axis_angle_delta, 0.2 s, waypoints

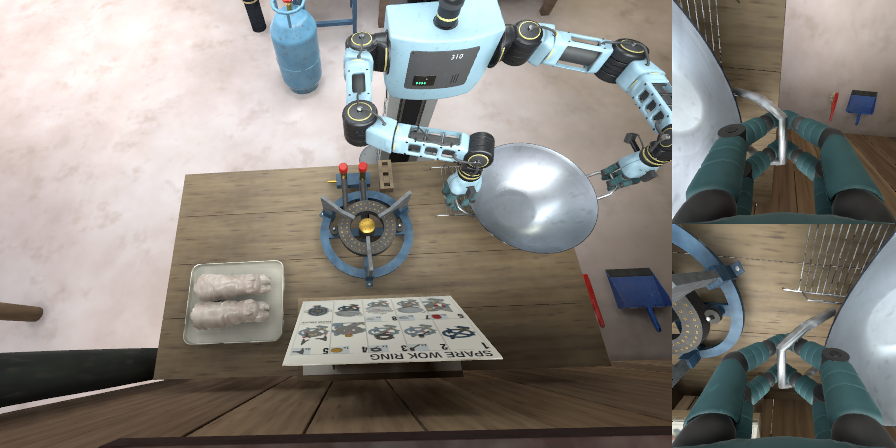R 502 31 950, 17 1 -99, -8 100 0, 0, tips 19 -3 129, 19 6 131, -19 0 129, -19 -5 130. L 462 499 951, -1 -1 -100, -8 100 -1, 0, tips 18 2 130, 19 -6 131, -19 -5 130, -19 2 129. Base. Camera 887 -295 1831, -35 -4 -93, 3 100 -5

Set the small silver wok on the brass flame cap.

right position: 0.1 -1.3 2.3; rotation: -0.29 -0.62 -0.73 0.7; thumb: 0.1 3.6 -3.2; index: 0.0 -4.9 -5.9; middle: 0.0 -4.3 -5.5; ring: 0.0 4.6 -5.5
left position: 0.1 -1.1 2.2; rotation: 0.63 0.47 -0.62 0.1; thumb: 0.0 -3.6 -3.3; index: 0.0 4.8 -5.8; middle: 0.0 4.6 -5.6; ring: 0.0 -4.4 -5.4
base: 0.0 0.0 0.0
